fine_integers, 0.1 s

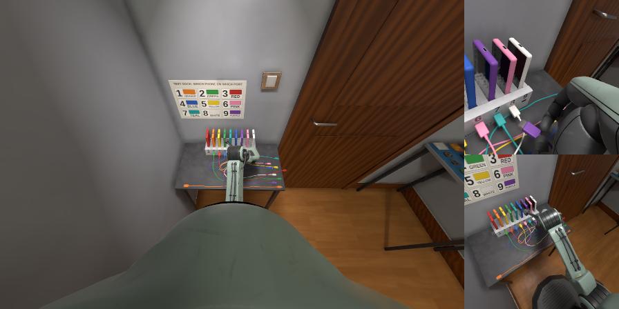R 607 -65 878, 19 17 -97, 49 -87 -6, 2, tips 23 41 128, 24 69 132, 8 54 76, -13 51 68. Base. Camera 102 1 1644, 58 1 -82, 2 -100 0
60736,-6544,87767,-29058,-7428,-3418,151,2261,4123,12831,2415,6938,13158,810,5431,7589,-1342,5139,6794,0,0,0

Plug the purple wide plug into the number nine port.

62043,-9491,86055,-29765,-5310,-3543,25,2349,4875,12440,2541,6204,12795,807,5433,7580,-1340,5142,6786,9,0,1
